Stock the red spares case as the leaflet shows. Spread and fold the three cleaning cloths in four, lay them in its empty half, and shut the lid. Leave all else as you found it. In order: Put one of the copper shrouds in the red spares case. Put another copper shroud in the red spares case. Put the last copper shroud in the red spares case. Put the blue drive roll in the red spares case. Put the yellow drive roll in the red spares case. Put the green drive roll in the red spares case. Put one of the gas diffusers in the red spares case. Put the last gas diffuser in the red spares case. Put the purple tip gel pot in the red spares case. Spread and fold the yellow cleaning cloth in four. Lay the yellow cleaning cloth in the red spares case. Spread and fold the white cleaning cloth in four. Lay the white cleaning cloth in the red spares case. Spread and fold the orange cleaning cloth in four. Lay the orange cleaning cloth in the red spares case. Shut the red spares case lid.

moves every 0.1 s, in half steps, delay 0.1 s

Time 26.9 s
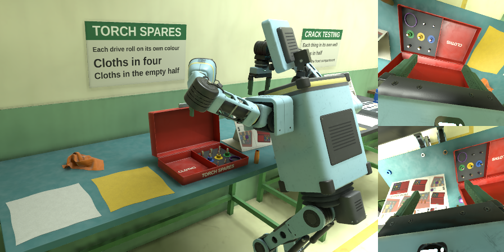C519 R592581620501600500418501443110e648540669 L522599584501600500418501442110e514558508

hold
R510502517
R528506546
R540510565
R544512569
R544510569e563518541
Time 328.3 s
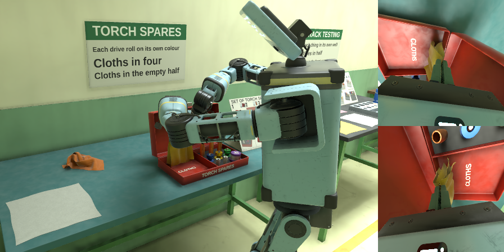C519 R505634592470595512555527421003e568554640 L487633579499595532445472579004e498584485

hold
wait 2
R500514500502500500500 L500516498502498502500
R500530498504500501500 L500530498
R500536498504500503500 L498538498502500502500
R501532496504500503500 L499534496504500503500
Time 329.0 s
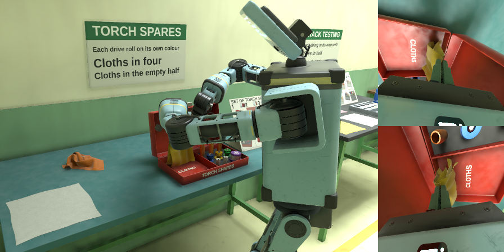C519 R505636592470595513555528421003e567555639 L487635579498594533445471578004e499585484

R508528487 L508528487
R517522478 L517520478
R520512471 L518512471
R520506471 L520506471
R520504471 L520504471
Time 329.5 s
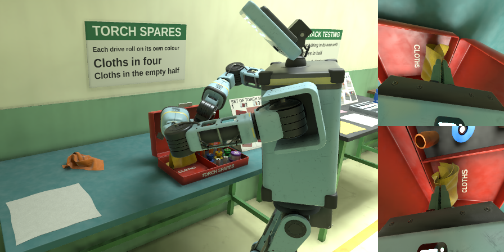C519 R508644587468594515555531422003e564559637 L490643574496594535445469577004e498590478

R520504471 L520504471
R520504471 L520504471
R520506471 L520506471
R522512469 L520512471
R524520469 L520518469
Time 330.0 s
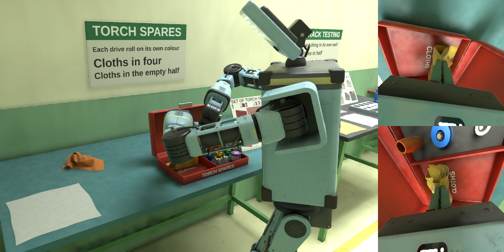C519 R514645579468594515554531422003e561561634 L495644566497594535445469578004e497591470

R522524469 L522522469
R522524467 L522524469e500508470
R519524473e483514480 L519524473
R515528478 L515526478
R514528482 L514528480
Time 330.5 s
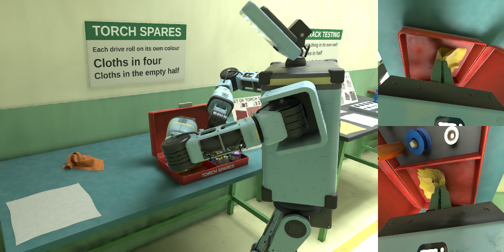C519 R519651571468594515555531422003e557566629 L501650558497594535445469578004e498594462

R514528482 L514528482
R508524487 L508526487
R505522493 L505524493
R503522496 L503522496
R503520496 L501520496
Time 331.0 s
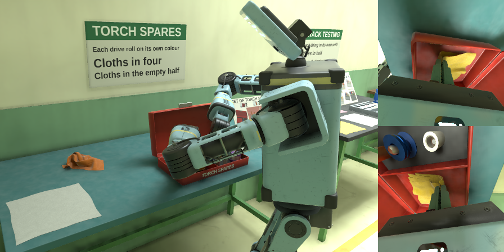C519 R522658567468594515555531422003e554571626 L504657554497594535445469578004e499598459

R502512498 L501512496
hold
L500500502
hold
R500500500500500500517 L500500500500500500516
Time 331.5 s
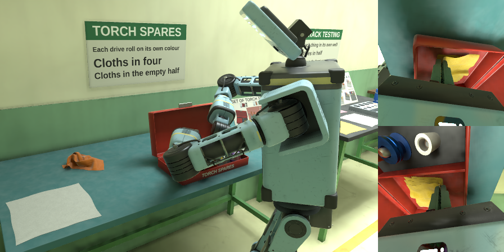C519 R523661566468594515555531422003e554573625 L504660554497594535445469578004e500599458

hold
R500500498 L500500500500502502500
L502500500
R502498498 L502498500
R503490496 L503490496
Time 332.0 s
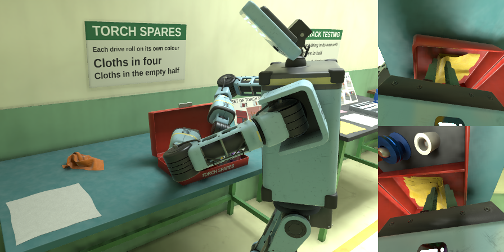C519 R523661566468594515555531422020e554573625 L504660554497594535446469578020e500599458

R505480493 L505478493
R505474491 L505474493
R505472491 L505474493
R505468493497500496500 L505468491496500497500
R507462495493500495500 L503460492493500495500e488470504
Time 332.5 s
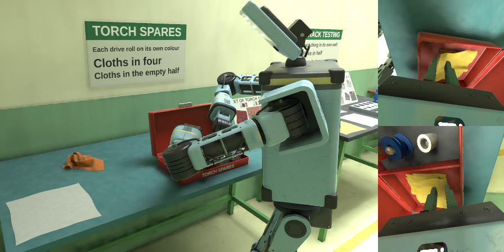C519 R524656565468594515555531422020e553570624 L506655552497594535446469578020e499597457

R509458495491500495500 L501456492493500495500
R508456497491500495500 L501458492491500495500
R506454501491500493500 L497456494489500493500
R503450510491500491500 L492448501489500491500
R502448512489500491500 L488448504489500491500
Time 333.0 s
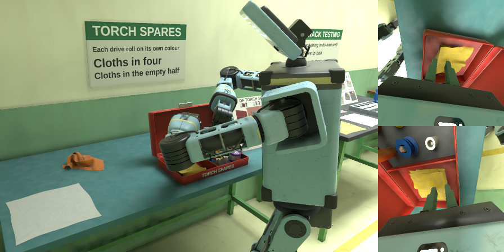C519 R526645564472596509556524420020e557563629 L506645550500596529445476580020e496590458

R502452512489500493500 L490452503489500491500
R501470508493500495500 L494470503
L498490500
R500500500500500500500
hold
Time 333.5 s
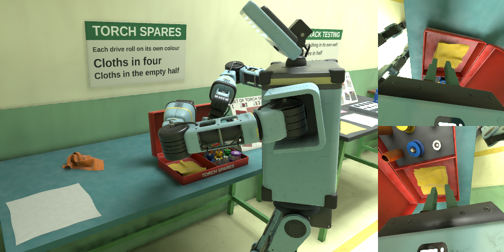C519 R526635566479598501557513419020e562557635 L504634551506598521443486581020e494584462

hold
hold
B503502503
B508506507
B513512511
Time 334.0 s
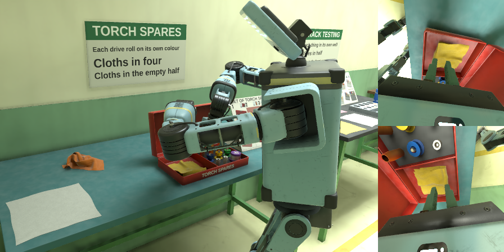C519 R526634566478598501557514419020e561557634 L504634550506598521443486581020e494584462

B519517515
R496502496 B524521519
B528525523
B532529526
B536532529
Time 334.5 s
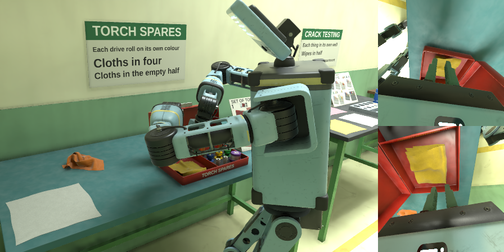C519 R509635556478598500562514423020e541557627 L488634539505598521438486577020e484584450

B538534532
B540536533
B542538534
B543539535
B542539536
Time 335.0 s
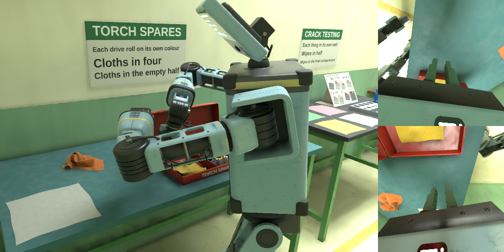C519 R479635534478598497571514431020e502557608 L460634515502598522430486570020e467584426

B541538535
B540537533
B539535532
B536532530
B533529527
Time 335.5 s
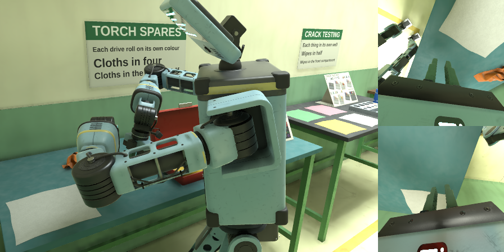C519 R453635509479598495578514439020e463557583 L436634488500598522422486561020e452584398

B529525523
B524521520
B519517516
B514513512
B509508507
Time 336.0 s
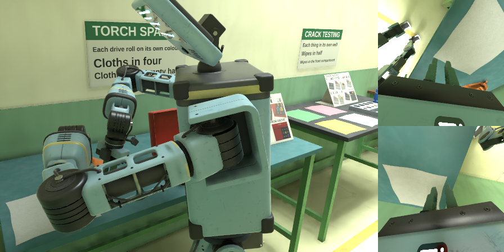C519 R434635488479598493584514447020e440557564 L419634465498598522417486553020e444584379

hold
hold
hold
hold
hold
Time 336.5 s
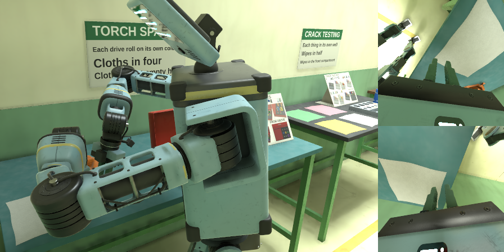C519 R431635484479598492584514448020e436557561 L417634461497598522416486552020e443584376

hold
hold
hold
R479504521497506497524 L498506493495512496524
R457508540494510492500 L496514486491524493500
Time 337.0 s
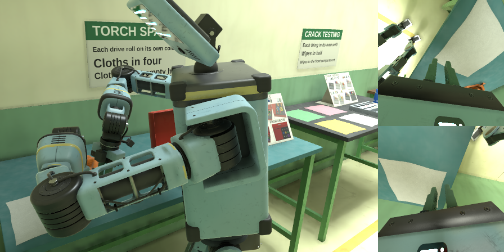C519 R431635484479598492584514448020e436557561 L417634461497598522416486552020e443584376

R446510551493512490500 L494518486490528491500
R448510550493514490500 L494518486490528491500
R449508548493514490500 L495516482490528493500
R450508544493514490500 L494516484489528495500
R453510534496522493500 L493514490492530500500
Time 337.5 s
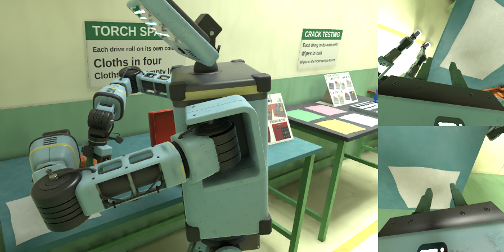C519 R418637496487598488579503438044e442560574 L415638457508599513430497572044e442584380

R456512523499530496500 L492512498496532505500
R459510513501534496500 L491510502498532508500
R459510511504536495500 L491510502497532510500
R457512513504536495500 L491512502497532510500
R457512513502536494500 L491512502498532508500
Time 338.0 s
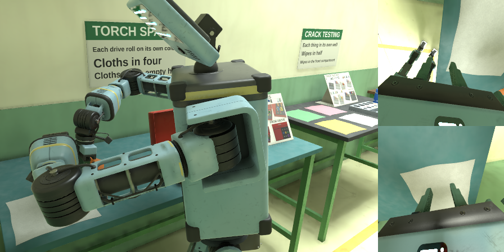C519 R406640503490599491559499419044e442562574 L413641456506600506454498589044e441583383

R459510513501534496500 L491512502498532508500
R459510513501534496500e489500480 L489512501497534510500
R459512511502534494500 L491512502497534510500
R459510513504534495500 L491510502498532508500
R459512513503534497500 L491510502498532508500
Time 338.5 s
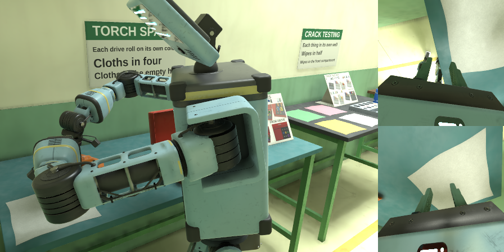C519 R395643506492600496530498405044e439564569 L410645456499600502484498599044e440583384

R459510513501536496500 L491512502497532510500
R461512514502536494500 L491512504497532510500
R461512512502534494500 L491510504498532508500
R467514507499534496500 L488512505498532506500
R474516503497534495500 L490514507501530504500
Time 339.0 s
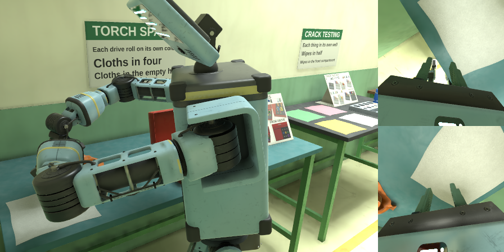C519 R385646509496600499500499400044e436567562 L408647457493600501512499599044e440583385

R479518502496534493500 L491516510503530503500
R479518502496534493500 L489516509503530503500
R479518502497534495500 L489514509501528504500
R480518503497534495500 L490514512501528504500
R479518502495534494500 L490516512503530503500
